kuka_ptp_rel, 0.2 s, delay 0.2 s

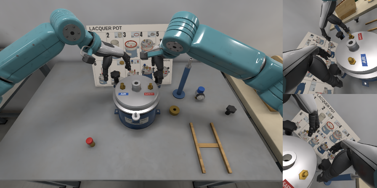R joints 86 24 -69 101 46 -91 61, 575 -64 948, 0 -1 -100, 99 12 0, 90, tips 15 -7 124, 21 99 126, 4 98 125. L joints 82 34 -60 97 72 -73 6, 570 93 947, 0 0 -100, -64 76 0, 89, tips 15 5 124, 22 -99 126, 4 -98 126. Torso joints 232. Base. Head 0 50. Camera 177 0 1281, 64 0 -77, 0 -100 0

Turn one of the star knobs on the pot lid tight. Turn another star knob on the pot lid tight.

R: PTP_REL {A1 -0.15, A2 0.76, A3 0.71, A4 -1.38, A5 3.65, A6 4.09, A7 -8.76}
R: GRIP(90.0)
L: PTP_REL {A1 0.18, A2 -0.71, A3 -0.68, A4 1.78, A5 -5.83, A6 -2.76, A7 10.67}
L: GRIP(90.0)
